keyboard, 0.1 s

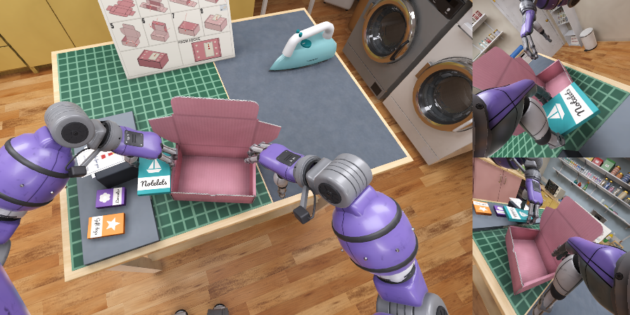R 106 557 223, -6 100 6, -67 -9 74, 96, tips 15 -12 123, 21 106 124, 4 106 125, -13 107 121. L -179 597 269, -2 100 9, -99 -1 -13, 73, tips 15 -5 124, 24 -94 126, 6 -94 125, -11 -43 55. Base. Camera 719, 6 90 44, 100 -6 0

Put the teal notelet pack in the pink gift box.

L> d24 f3 w6 e1 x15
